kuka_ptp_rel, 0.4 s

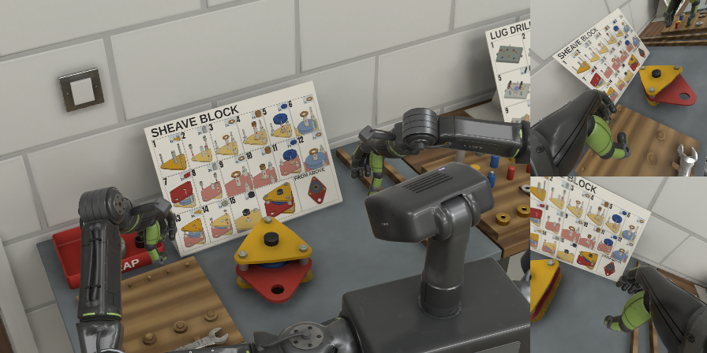R joints 111 37 -83 109 -98 79 -102, 474 -55 166, -2 26 -97, 100 5 -1, 60, tips 15 9 124, 21 84 125, 4 84 125, -13 85 122, -27 87 109. L joints 87 84 -54 97 114 -88 -3, 396 386 167, -12 -23 -96, -89 46 0, 25, tips 16 -19 107, 16 -74 108, 6 -44 74, -10 -40 66, -21 -39 60. Torso joints 305. Base. Camera -752 471 1178, 78 -19 -60, -28 -96 -5

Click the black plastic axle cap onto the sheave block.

R: PTP_REL {A1 0.02, A2 0.32, A3 0.10, A4 0.14, A5 0.12, A6 0.03, A7 -0.17}
R: GRIP(60.2)
L: PTP_REL {A1 0.06, A2 -0.04, A3 0.02, A4 0.12, A5 -0.04, A6 -0.02, A7 0.15}
L: GRIP(25.0)
